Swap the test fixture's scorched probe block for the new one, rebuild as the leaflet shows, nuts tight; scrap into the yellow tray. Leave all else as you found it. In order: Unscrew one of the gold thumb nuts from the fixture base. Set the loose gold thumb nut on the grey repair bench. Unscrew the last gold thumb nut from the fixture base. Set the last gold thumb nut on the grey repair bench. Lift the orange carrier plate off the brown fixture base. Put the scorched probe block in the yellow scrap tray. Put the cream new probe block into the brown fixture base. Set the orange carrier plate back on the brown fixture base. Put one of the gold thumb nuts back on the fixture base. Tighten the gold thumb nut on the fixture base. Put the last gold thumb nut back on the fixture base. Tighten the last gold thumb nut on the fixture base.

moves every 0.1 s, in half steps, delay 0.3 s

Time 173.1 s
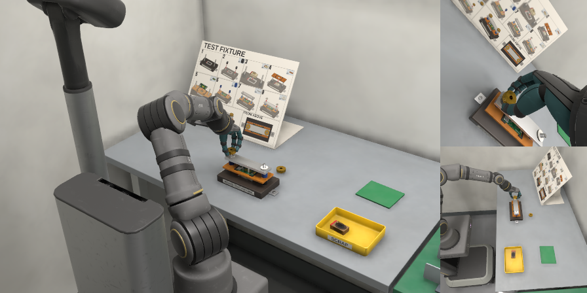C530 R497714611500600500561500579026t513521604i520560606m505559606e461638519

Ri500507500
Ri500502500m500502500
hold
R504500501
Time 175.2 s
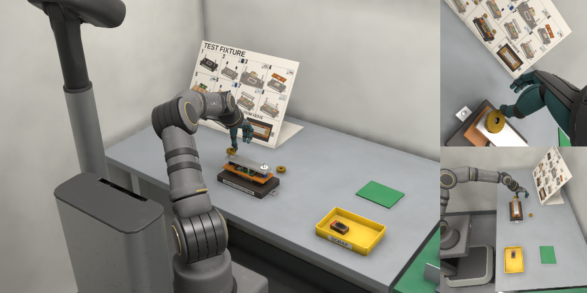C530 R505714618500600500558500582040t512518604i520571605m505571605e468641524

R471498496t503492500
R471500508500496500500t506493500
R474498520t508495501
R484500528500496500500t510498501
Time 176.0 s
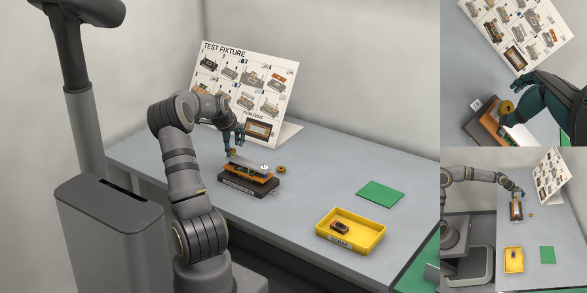C530 R498714617500600500554500584058t510500604i520571605m505571605e465640524

R534498505t498511500
R535498492500496500500t495510500
R531500481500496500500t494507500
R523502473t492503500
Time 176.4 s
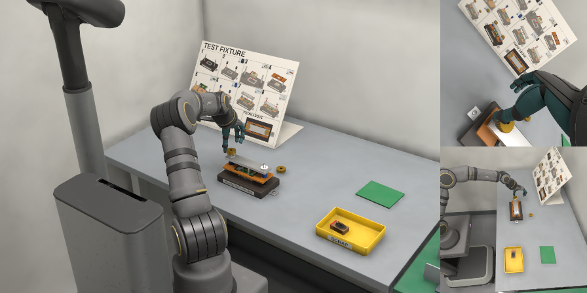C530 R500714621500600500552500585054t522504604i520571605m505571605e468642526

R509502465500496500500t489497500
R495504466500496500500t487492501
R483504471500494500500t487487501
R473504481t491483501
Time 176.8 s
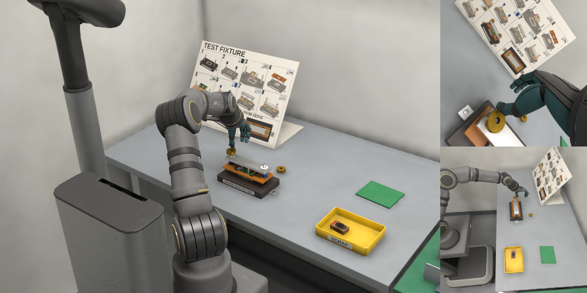C530 R504714620500600500551500586039t522519603i520571605m505571605e469641525

R468502493500494500500t497482500
R468500505t501486500e482504500
R473500516t505490500e484512510
R483500524500498500500t507496501e489518517
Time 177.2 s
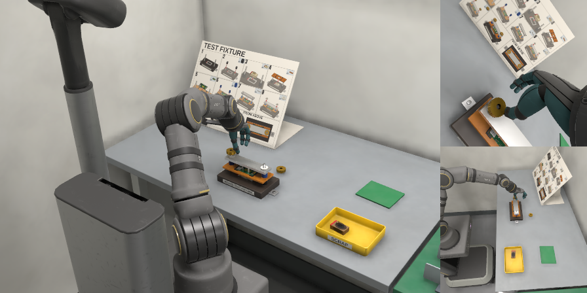C530 R503714615500600500549500587043t506515604i520571605m505571605e469638522

R494500530500496500500t508500501e500518520
R506498529t508504501
R518498527500496502500t507508501
R529500518t504511501
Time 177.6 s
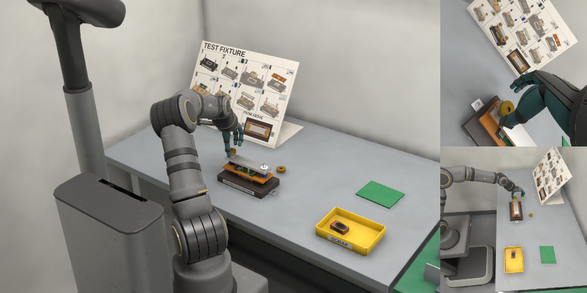C530 R498715617500600500548500588059t506499603i520571605m505571605e467639522

R537500508500496500500t500512500
R536500494t496513500
R534500485500496498500t493511500
R527500474500496500500t491509500
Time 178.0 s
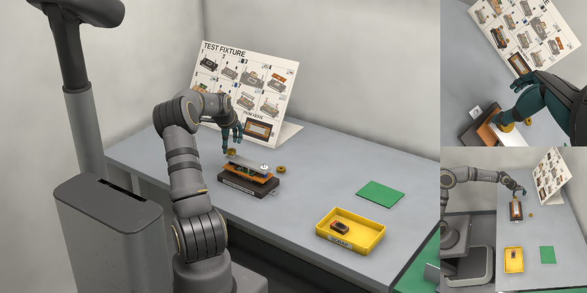C530 R499715621499600500546500589058t520500604i520571605m505571605e469642526

R519502465500494500500t487504500
R503502465t486497501
R487502468500494500500t484491501
R475502477t488486501
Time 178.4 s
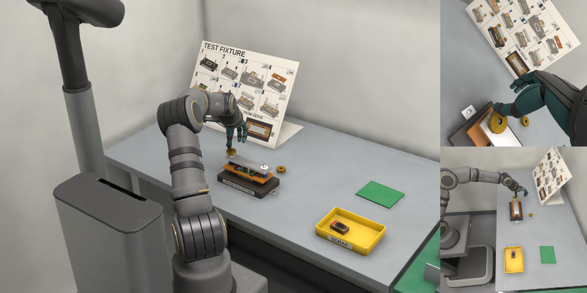C530 R503714620500600500545500589042t525516603i520571605m505571605e471641525

R469502488500496500500t493483501
R468502503500496500500t500484500
R472500514500496500500t505488500
R481500525500496500500t508493500
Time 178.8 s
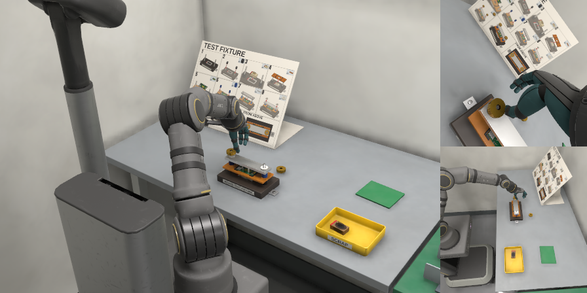C530 R502714615500600500542500591042t504516603i520571605m505571605e471637521

R490500529t511498501
R503498532500496500500t512502502
R515498530t511507501
R527500523t506511501
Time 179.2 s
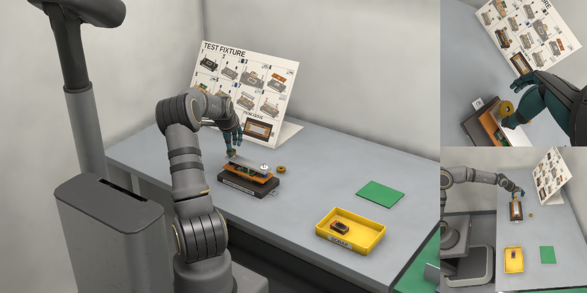C530 R498715617500600500540500592059t503499603i520571605m505571605e470638523

R535500511500496500500t501513500
R538500498t497512500
R540500487500496500500t494510500
R533500474500496500500t489507500
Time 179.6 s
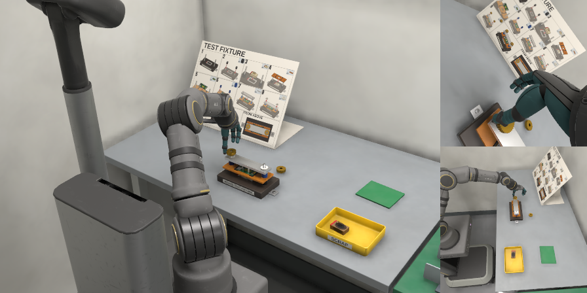C530 R498715621500600500539500592057t520501604i520571605m505571605e472641525

R523502464500496500500t487502501
R502502461500494500500t488496501
R486502462t490492501
R472502473500496500500t493489500
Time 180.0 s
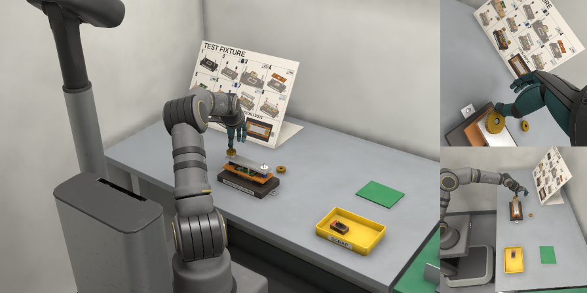C530 R504714620500600500537500593041t520517603i520571605m505571605e475639524

R466500483500496500500t497488500
R472500494t501491500
Rt504493500
Rt506497501
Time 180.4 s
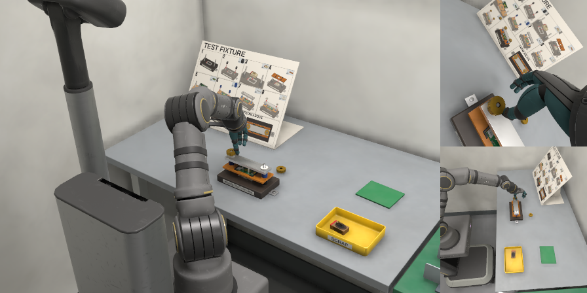C530 R502715615500600500535500594046t506512604i520571605m505571605e474636520

Rt505500501
Rt504503500
Rt503504500
R497500503t502504500
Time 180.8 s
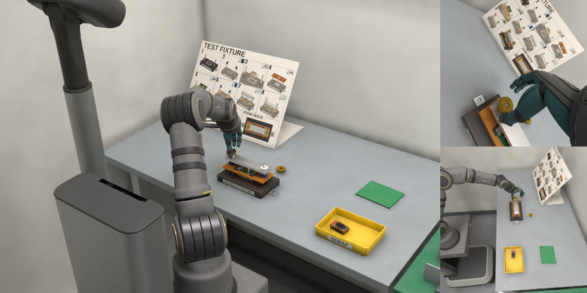C530 R498715615500600500534500594054t509504604i520571605m505571605e473636520

R486500513t502504500
R482500522500496500500t502505500
R482500532500488500500
R490500537500482500500t502507500
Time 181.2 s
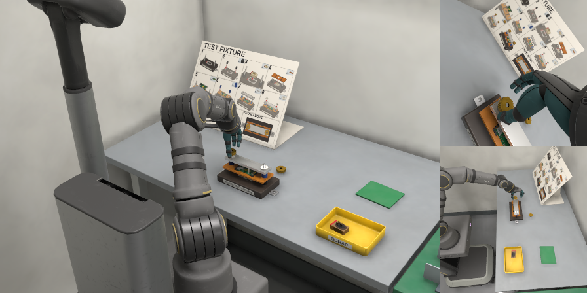C530 R498715615500600500534500594053t512505604i520571605m505571605e473636520

R502500536500476500500t501508500
R515500532500474500500t500509500
R525500521500474500500
R533498509502474502500t497504500
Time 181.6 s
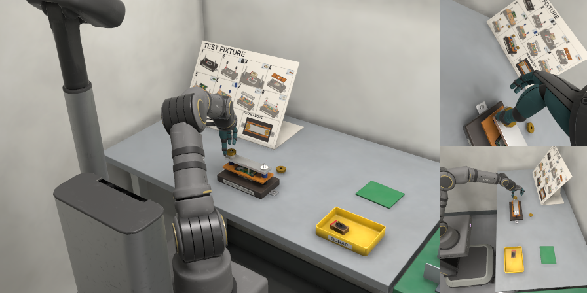C530 R495715619500600500528500596053t514505604i520571605m505571605e473638523

R534500497502474502500
R532500485500474502500t495499500
R523500475500474500500t494496500
R511500467500474500500t494493501
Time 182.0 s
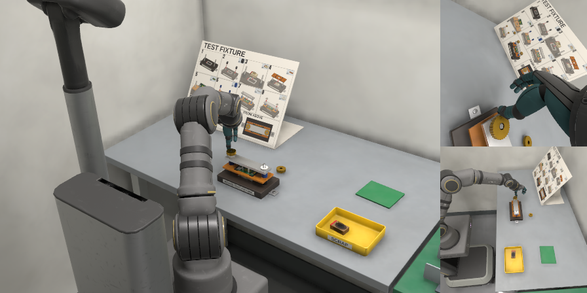C530 R498715623500600500515500599044t517514604i520571605m505571605e479640525

R496498464500474500500t497491501
R484500465500474500500t499491500
R473498471500474500500t501493500
R465500479500474500500t502495500
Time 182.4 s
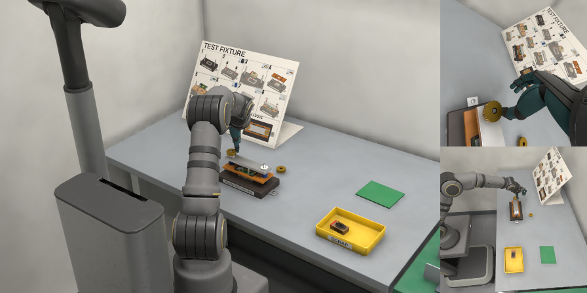C530 R501715619500600500501500600045t510513604i520571605m505571605e486639523

R459498490500476500500t503497500
R460500503500476500500t504500500
R464500514500476500500
R473500524500474502500t503504500
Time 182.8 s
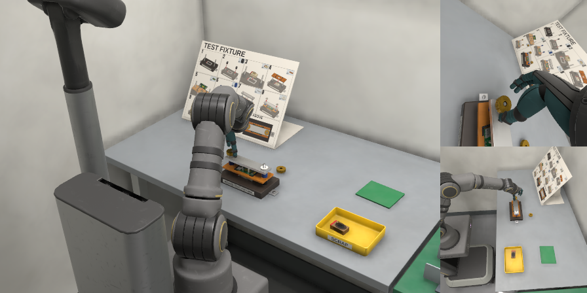C530 R497715615500600500486500599054t509504605i520571605m505571605e489636520

R482500530500474502500t502505500
R495498532500474502500t501506500
R509498531500474500500t499507500
R519498522500474500500t497505500
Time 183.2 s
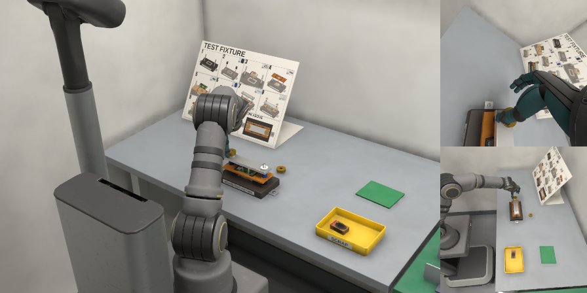C530 R491715618500600500471500596055t515503604i520571605m505571605e491638522

R530500514500474500500t494505500
R537500502502476500500t491504500
R536502488500476500500t491499500e523514503
R531502475500474500500t492495500e522504495
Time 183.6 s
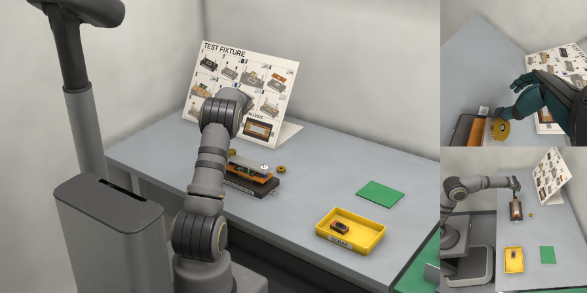C530 R491715622500600500460500591048t519510604i520571605m505571605e493642525

R519502465500474500500t495492500
R506500460500474500500t498491500
R493500459500474500500t501493500
R492498461500478500500t504504500i500495500m500495500
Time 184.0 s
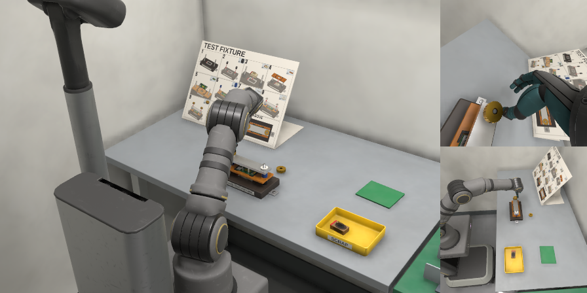C530 R496715620500600500448500585044t509514604i520571605m505571605e497645527

R504498460t505500500
R513498466i500495500m500495500
Ri500495500m500495500
R508498490t501509500i500497500m500497500
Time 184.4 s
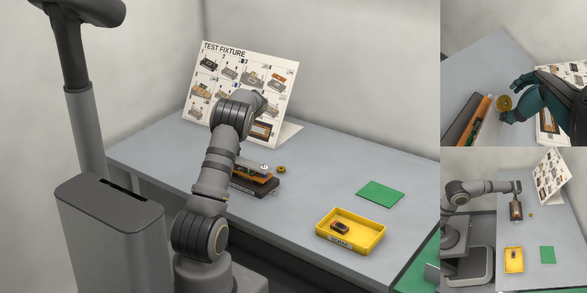C530 R496715613500600500436500577046t510509604i520567605m505567605e499642523

Rt501503500
Rt500505500i500495500m500495500
Rt500504500
Rm500495500
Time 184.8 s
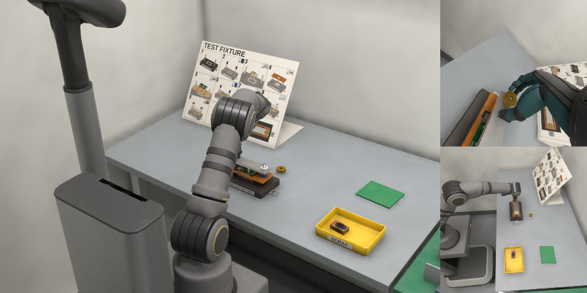C530 R497715611500600500435500576039t512512604i520563605m505563605e500641521

Rt500504500i500495500m500495500
Rt500504500m500495500
Rt500504500i501500500m501500500
Rt500504500i500501500m500501500
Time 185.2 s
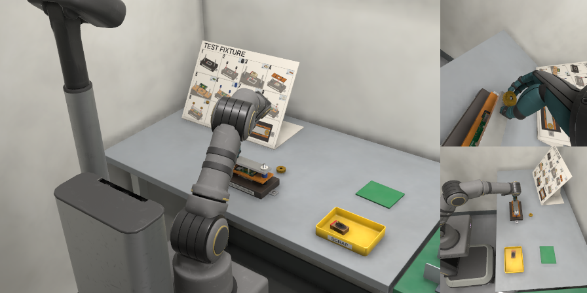C530 R497715611500600500436500576030t513516604i520559605m505559605e500641521

Rt500504500
Rt500504500
Rt500502500i500498500m500498499
Rt501512497i499492498m500492497
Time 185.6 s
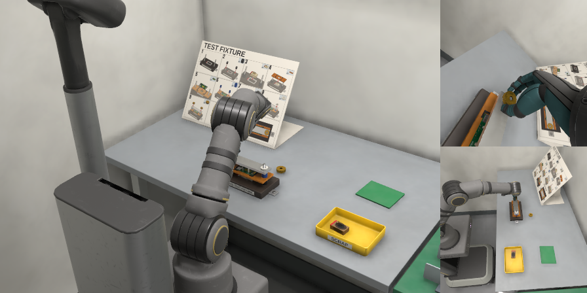C530 R497715611500600500436500576026t513520604i520559605m505559606e500641521

Rt502522492i499487496m500487495
Rt503528489i498485495m499485494
hold
Rt501520493i498489497m499489496
Rt500519494
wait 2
R504498499500526502500
R504498499500550502500
R504498499500572500500
R504498499500580500500t502523492m500488496
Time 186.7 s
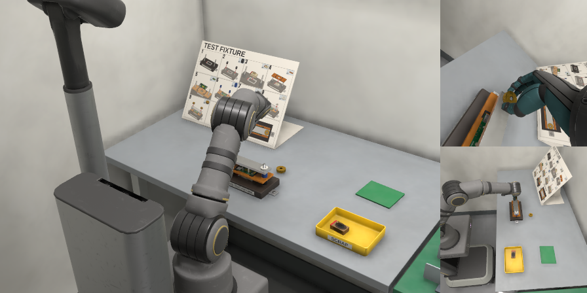C530 R497715611500600500435500576022t513523604i520557605m504557605e500641521

R504498499500582500500
R504498499500582500500i498489497
R504498499500582500500t504524491i498488496m500487495
R504498499500580500500t505527489i498486496m500486494
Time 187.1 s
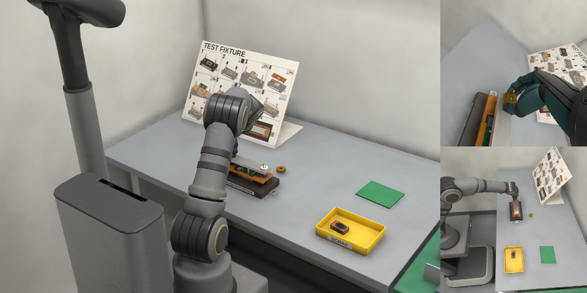C530 R497715611500600499468500595021t511523604i520556605m505557605e493635517

R504498499502566500500m500485494
R504498499502550500500
R504498499502538500500t507526489
R504498499500532500500
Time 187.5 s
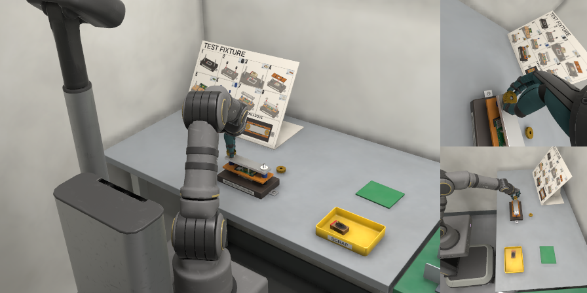C530 R497715611499600499511501599020t510524604i521556605m505557605e480633516

R504498499500530500500
R502500500500500500500
Rt509527489i496486495
hold
